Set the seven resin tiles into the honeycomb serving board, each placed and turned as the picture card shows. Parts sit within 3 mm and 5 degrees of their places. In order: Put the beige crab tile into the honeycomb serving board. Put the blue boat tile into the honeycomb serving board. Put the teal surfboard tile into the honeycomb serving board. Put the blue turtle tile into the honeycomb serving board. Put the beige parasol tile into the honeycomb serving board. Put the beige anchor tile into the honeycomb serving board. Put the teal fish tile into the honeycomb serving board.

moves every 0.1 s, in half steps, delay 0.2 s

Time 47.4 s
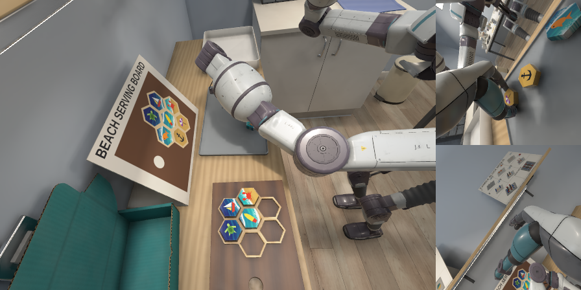C552 R523522427425497434435489575119t521486652i530630654m506630655e602612516 L511640431501587549400500502027t521475653i522409654m508446590e549613324

L500480500m500500496
L502462493500498500500e497478490
L503448480500494500500m500500496e496476472
L503446455502486499500e494486439
L506460429502476499500m500500496e497506401
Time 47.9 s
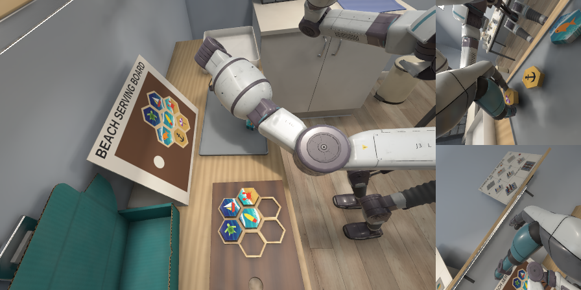C552 R523522427425497434435489575119t521486652i530630654m506630655e602612516 L511635430500587549400500501027t522475653i522409655m508446585e549611324

L508474400502466499500e504520365
L510484380501460498500m500499497e516528343
L511488369501456498500e528528335
L511492369502456499500e539524338
L512496371502456499500e548520346
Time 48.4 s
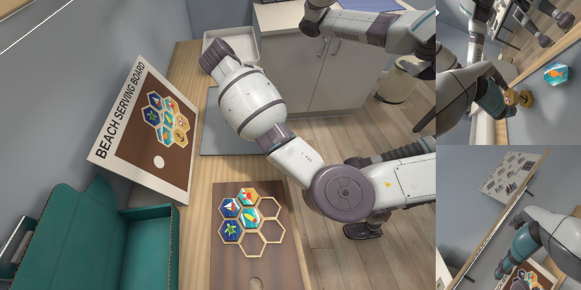C552 R523522427425497434435489575119t521486652i530630654m506630655e602613517 L513627408487587548403499474027t522475653i522409655m508445580e550612297

L512498371501456498500e558516351
L511498369501456498500e565510360
L509498370501456498500e573506366
L510498372500456500500e581504372
L510500374500456500500e585498381
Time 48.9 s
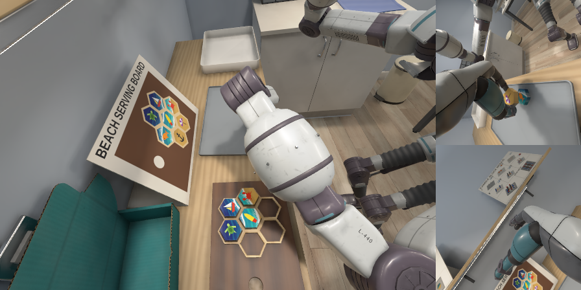C552 R523522427425497434435489575119t521486652i530630654m506630655e602613517 L515625372467586538423499436027t522475653i522409655m508445579e566616251

L510500374499456498500e590492388
L508500374501456498500e597488392
L508500374502456499500e600486401
L508500374500456500500e604482408
L509502376500456500500e606482416
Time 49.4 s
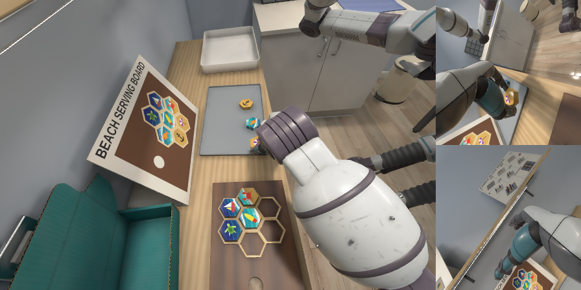C552 R523522427425497434435489575119t521486652i530630654m506630655e602613517 L516626342456586525451500413027t522475653i522409655m508445579e585615228

L509502376500456500500e607474424
L507504383500458500500
L506508394500464500500
L505512417498472501500
L503516447498480501500
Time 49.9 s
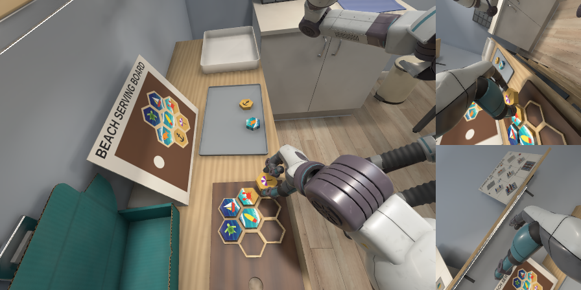C552 R524522427425497434435489575119t521486652i530630654m506630655e602613517 L518626311450586507487500401027t522475653i522409655m508445579e611609207

L500514473
L500510487500496500500
L498504492500498500500
L499500498500498500500
L500500500
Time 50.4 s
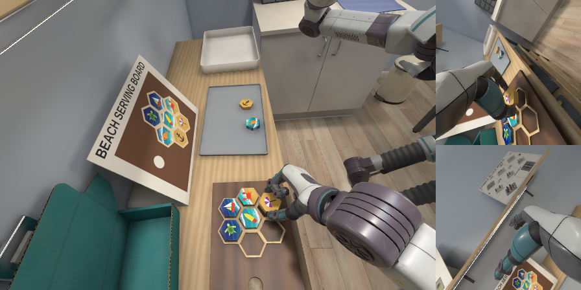C552 R523522427425497434435489575119t521486652i530630654m506630655e602613517 L519629300449586500499500400027t522475653i522409655m508445579e623608202

hold
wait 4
L499510502
L499520502
L499526502501502498500
L501522502
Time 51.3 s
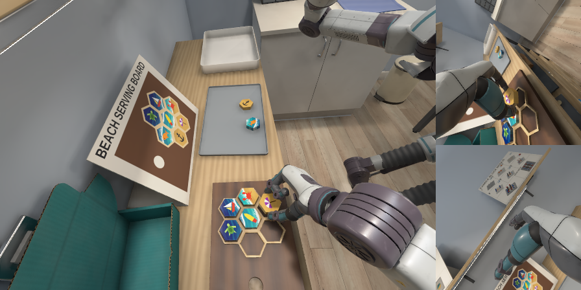C552 R524522427425497434435489575119t521486652i530630654m506630655e602613516 L519630300449586500500499400027t522475653i522409655m508445579e623608202

L500516500
L500510500
L500506500
L500508500
L500508500
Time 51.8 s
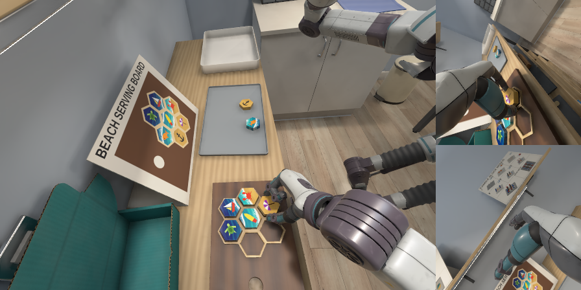C552 R523522427425497434435489575119t521486652i530630654m506630655e602613516 L518635300450587501499500400027t522475653i522409655m508445579e624609202

L500508500
hold
hold
hold
L500502500t500495499i500505499
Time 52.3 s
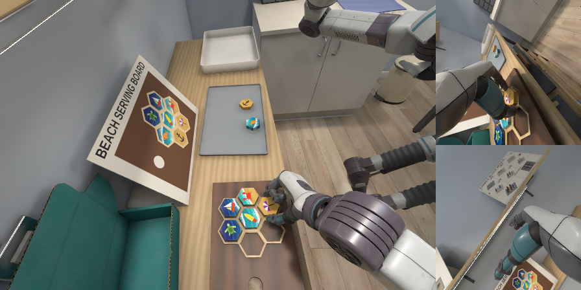C552 R523522427425497434435489575119t521486652i530630654m506630655e602613516 L519636300450587501499500400027t522475653i522409655m508445579e624610202

Lt500499500i500501500
Lt500501500i500499500
hold
L500500500t500501500i500499500
L500496500t501502500i500499500
L500482500t501506500i500495500m500500501e496488501
L501470502t501509500i500493500m500501506
L500462513t500506500i500495500m500502509
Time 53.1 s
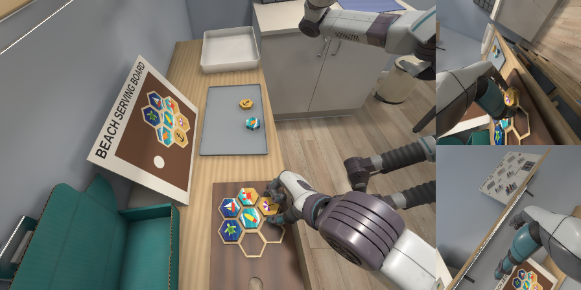C552 R523522427425497434435489575119t521486652i530630654m506630655e602613516 L519636300450587501499500400031t521477653i522407655m508445579e624609202

L498462530m500501509
L495468560m500500507
L495478589m500499505
L494488614499498498500e412510547
L493490629e401506559
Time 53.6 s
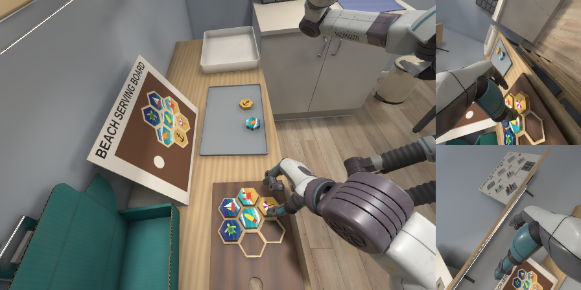C552 R524522427425497434435489575119t521486652i530630654m506630655e602612516 L518628306450587501499500400040t522484653i522401655m508446590e618608204

L492492636e397508568
L493496638e398510576
L492496636500498500500e400506584
L494500635t500499500e403504589
L494498635e409502594
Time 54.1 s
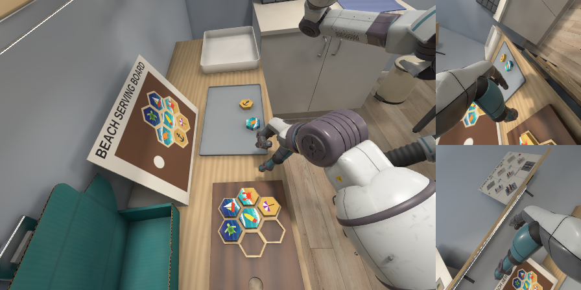C552 R523522427425497434435489575119t521486652i530630654m506630655e602612516 L516625338451587500500500400040t522484653i522401655m508446593e593611220

L495500637e413504601
L492498636502500499500e419500608
L492500636502498499500e426498610
L492502636e433498612
L494506633e440500614
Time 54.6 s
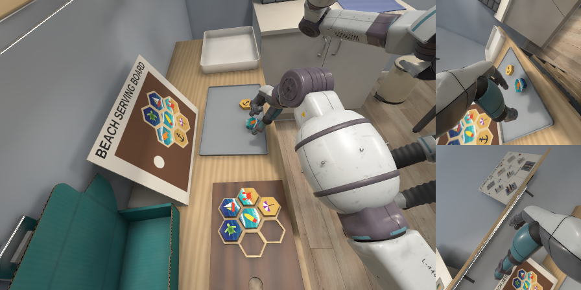C552 R523522427425497434435489575119t521486652i530630654m506630655e602612516 L514625376452588499501499400040t522483653i522401655m508446593e566610251

L495516623e452504606
L493522604e465508592
L495528573e479512563
L497530540
L499524517
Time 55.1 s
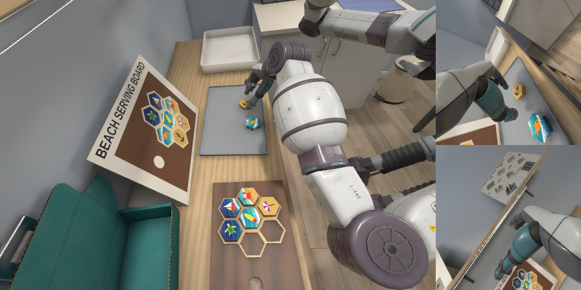C552 R523522427425497434435489575119t521486652i530630654m506630655e602612516 L513629406452588498502499400040t522483653i522401655m508446593e555611276

L498514509502500499500
hold
hold
hold
hold
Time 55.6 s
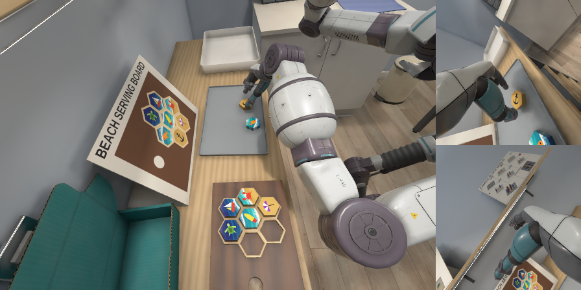C552 R523522427425497434435489575119t521486652i530630654m506630655e602613516 L513633410452588499502500400040t522483653i522401655m508446593e554613278

hold
L499512498
L499524496
L499532496
L498530499t500498500i500502500
L500524500t500495500i500505500
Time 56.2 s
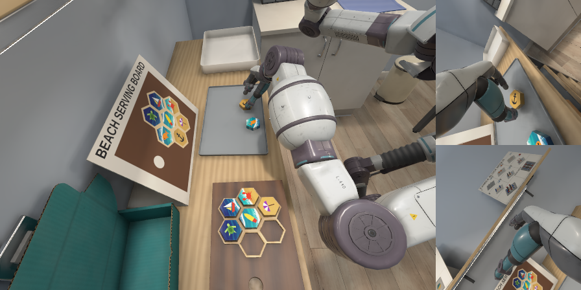C552 R524522427425497434435489575119t521486652i530630654m506630655e602613516 L512636410452588499502500400040t522483653i522401655m508446593e555616277

L500516500t500492500i500508500
Lt500490500i500505500
Lt499496500i500505500
Lt500501500i500501500
Lt500499499i500505499m500500499
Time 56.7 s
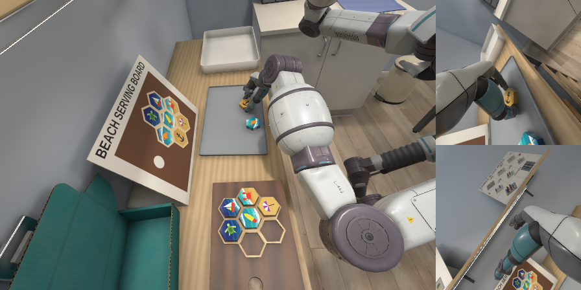C552 R523522427425497434435489575119t521486652i530630654m506630655e602613516 L512640410452588499502500400029t522476654i522407655m508446593e555618277

Lt501494499i501508499m500500496
Lt501491499i501509499
Lm500500496
L500492500t500490499i501509499m500500496
L500480500i501510498m500500496
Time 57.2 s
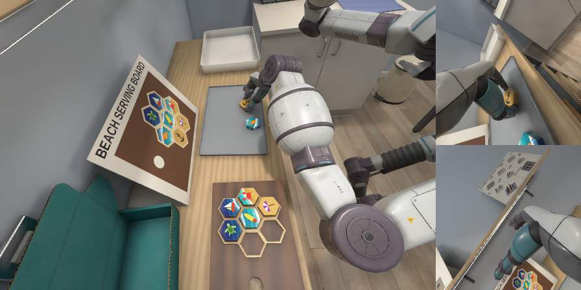C552 R523522427425497434435489575119t521486652i530630654m506630655e602613516 L512640410452588499502500400028t522476653i522410655m508446589e555618277

L500464494501498502500m500500496
L503450480501492502500m500500496
L504450457500478500500e503464476
L504460430500464500500i501509499m500500496
L502474403500450500500
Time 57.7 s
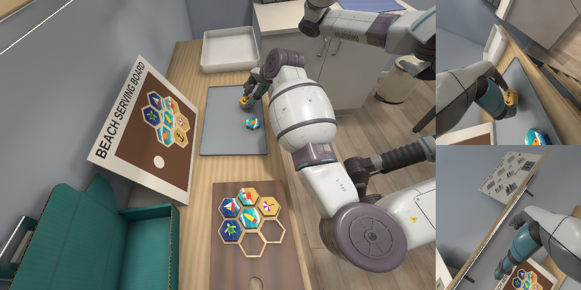C552 R523522427425497434435489575119t521486652i530630654m506630655e602613516 L512634408452588498504500400027t522476653i522410654m509445584e555615276

L505484384499442498500
L504488374499436498500t501490498m500499498e525480436
L503492370498434501500e527480436
L502494368498432501500e526482446
L502496368498432499500e525486451
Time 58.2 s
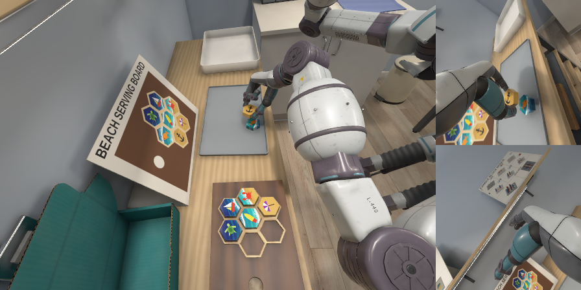C552 R523522427425497434435489575119t521486652i530630654m506630655e602613517 L514627383457588479545501411027t522475653i522410655m509445579e560609262

L500498368498432499500e526488453
L500500368498434499500e527490452
L500500366498434499500e529480452
L500500366498434499500e534442446
L497498365496432499500e538404445
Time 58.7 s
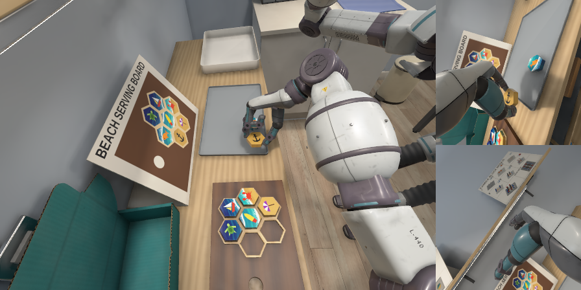C552 R523522427425497434435489575119t521486652i530630654m506630655e602613517 L515626345478588458589501455028t522475653i522410655m509444578e569606245

L499498365496432499500e546384443
L501500362498432499500e551388447
Re500498500 L499500363500434500500e555398452
L498502367500436500500e552408464
L499508379499442498500e548418471
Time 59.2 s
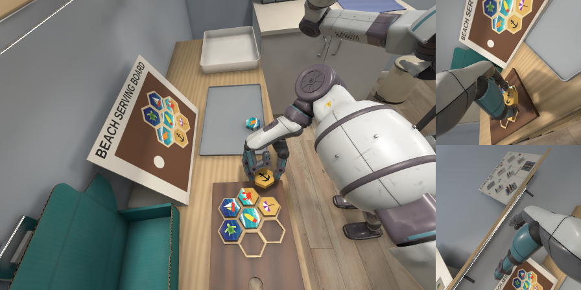C552 R524522427425497434435489575119t521486652i530630654m506630655e602612517 L516626311505588452599501512028t522475653i522410655m509444578e581581231

L499512406499456498500e534446481
L499514440498472499500e520468490
L499512469498484501500e508478500
L500508485e505480503
L500504494500498500500e504486501
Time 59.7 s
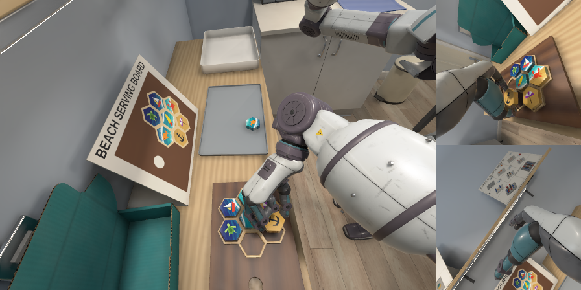C552 R524522427425497434435489575119t521486652i530630654m506630655e602612517 L517629287523588458587500549028t522475653i522410655m509444578e589568226

L499500498
hold
hold
hold
hold
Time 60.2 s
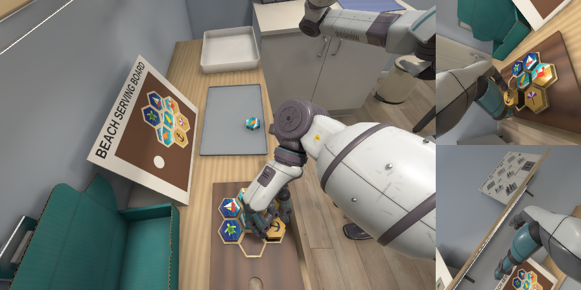C552 R523522427425497434435489575119t521486652i530630654m506630655e602612517 L517630286524588458586501551028t522475653i522410655m509444578e590567226

L500500500
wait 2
L500510500
L501520502
L501524502
L500518500500502500500
L500510500
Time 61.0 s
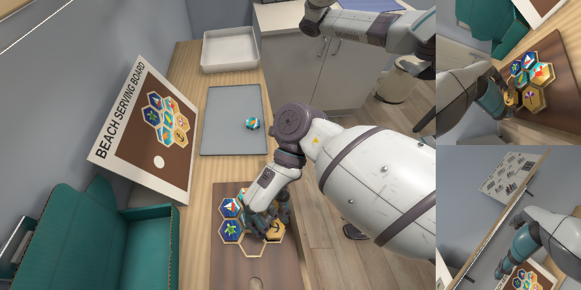C552 R523522427425497434435489575119t521486652i530630654m506630655e602612517 L517633286524588458586501551028t522475653i522410655m509444578e589568226

L500506500
L500506500
L500508500
L500508500
L500508500
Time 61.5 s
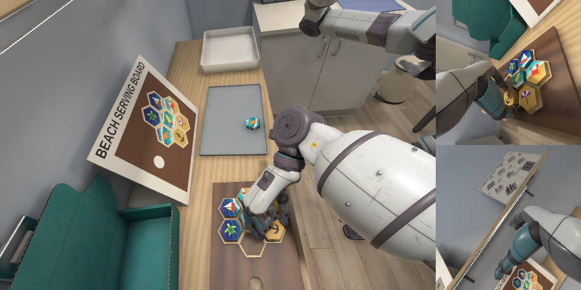C552 R523522427425497434435489575119t521486652i530630654m506630655e602612517 L517635286523588458587501550028t522475653i522410655m509444578e589569226

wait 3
L500502500t500495499i500505499
Lt500501500i500501500
Li500499500
hold
L500500500t500501500i500499500
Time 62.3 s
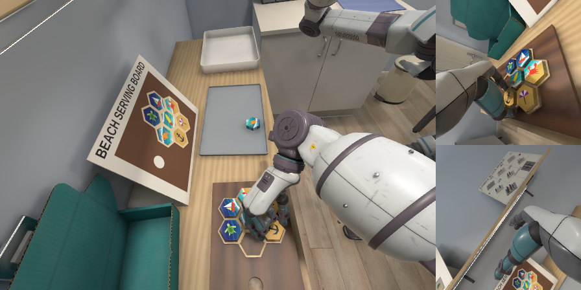C552 R524522427425497434435489575119t521486652i530630654m506630655e602612517 L517636286523588458587501550029t522477653i522409655m509444578e589570226

L500496500i500498500
L500482500t500505500i499494500m500500501
L501470502t500507500i500491500m500501507e503482503
L500462513500498500500t500505500i500494500m500502509e495478512
L498462530500496500500m500502509e484474524
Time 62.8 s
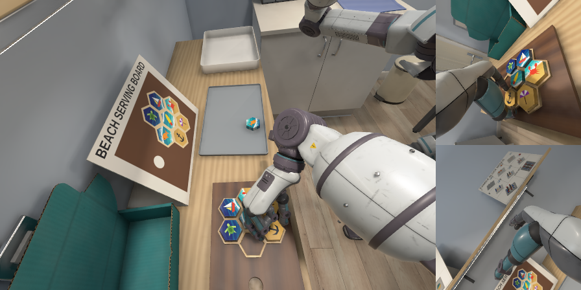C552 R523522427425497434435489575119t521486652i530630654m506630655e602612517 L517634286523588458587501550034t522479653i521405655m509444579e589569226

L497470561500492500500m500500507e462474547
L497480588500488500500m500499505e446452577
L497488616500484500500i500501500m500499504e436428607
L497488628500482500500e435426624
L496494635502482499500e440430635
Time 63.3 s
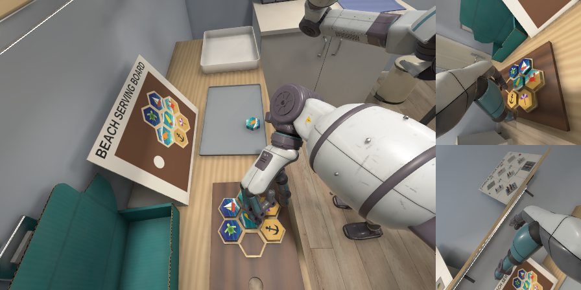C552 R523522427425497434435489575119t521486652i530630654m506630655e602612517 L517627300526588460583501555040t522483653i521400655m509446591e579558241

L496496635502482499500e444448636
L494496635502482501500e454448641
L496498635502482499500e456468640
L496498635502482499500e464476638
L496500635502482501500e473478640
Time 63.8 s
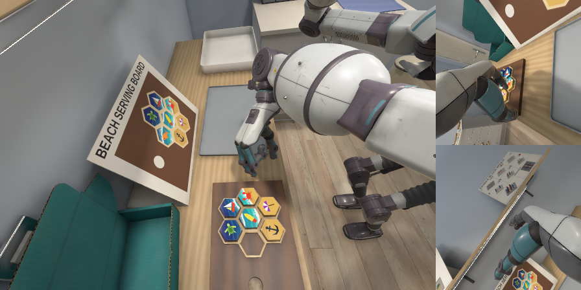C552 R523522427425497434435489575119t521486652i530630654m506630655e602612517 L516626330531588465574500567039t522483653i521401655m508446593e568546268

L496502633502482501500e477490638
L498504632502482501500e478508630
L499516621502484501500e477528613
L497522603502486501500e482532599
L498530570500490500500
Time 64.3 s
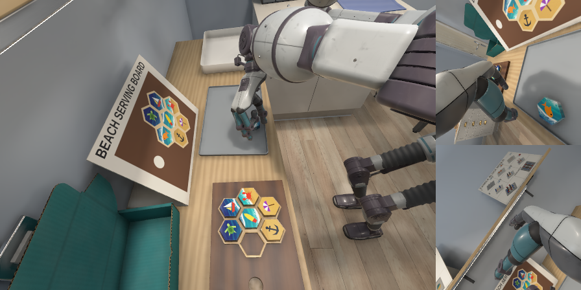C552 R524522427425497434435489575119t521486652i530630654m506630655e602612517 L515626365536589471562500578039t522483653i521401655m508446593e561543303

L499530540500494500500
L499524519
L500512508502498501500
hold
L500502500
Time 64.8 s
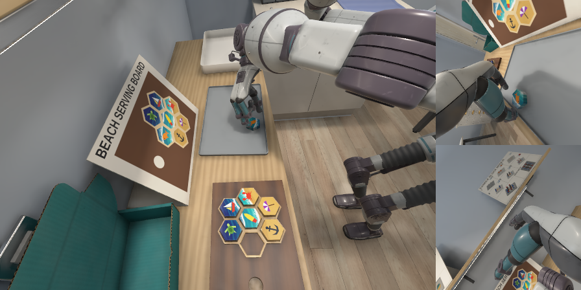C552 R523522427425497434435489575119t521486652i530630654m506630655e602612517 L515633382538589474556500583039t522483653i521401655m508446593e557550320

hold
hold
hold
L498510501500502500500
L498520499
L498528499498502501500
